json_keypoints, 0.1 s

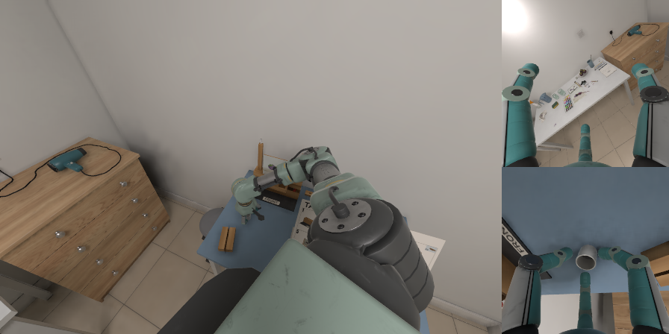R 420 -419 32, 10 -19 -98, 54 83 -11, 46, tips 0 -31 147, 27 16 147, -27 15 147. L 215 593 669, 95 9 -30, 8 -100 -4, 142, tips 0 82 147, 71 -41 147, -71 -41 147. Base. Head -48 43. Camera 79 -62 794, 49 -55 -68, -74 -67 0
{"right": {"points": [408.4, -396.9, 149.7, 402.0, -446.6, 35.9, 437.7, -391.9, 28.9], "thumb": [0.0, -30.8, 146.8], "index": [26.6, 15.6, 146.6], "middle": [-26.9, 15.2, 146.9]}, "left": {"points": [100.8, 582.8, 705.6, 221.0, 512.3, 666.3, 208.4, 673.8, 672.2], "thumb": [0.0, 82.0, 146.6], "index": [71.1, -41.0, 146.5], "middle": [-71.1, -41.0, 146.5]}, "base": [0.0, 0.0, 0.000], "head": [-0.839, 0.746]}

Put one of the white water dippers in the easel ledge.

{"right": {"points": [408.2, -397.2, 149.7, 402.2, -446.4, 35.8, 437.3, -392.8, 29.0], "thumb": [0.0, -28.4, 146.8], "index": [24.6, 14.7, 146.6], "middle": [-24.9, 14.2, 146.8]}, "left": {"points": [101.0, 582.6, 705.6, 221.2, 512.1, 666.3, 208.6, 673.6, 672.3]}, "base": [0.1, 0.0, 0.000], "head": [-0.837, 0.745]}
